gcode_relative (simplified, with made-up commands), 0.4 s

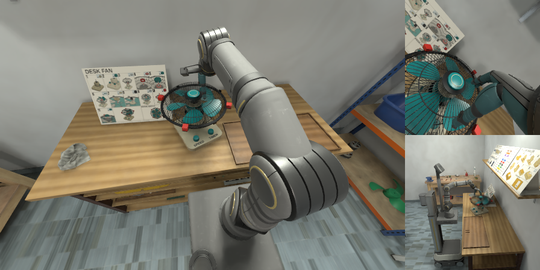R 473 77 295, 1 0 -100, 100 -3 1, 79, tips 13 -6 105, 20 85 106, 5 87 106. Base. Head -9 53. Camera 13 148 606, 60 -9 -79, -15 -99 0

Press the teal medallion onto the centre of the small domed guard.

G91 G1 X-32.8 Y-83.5 Z13.7 A0.2 B0.0 C10.2 S79.2
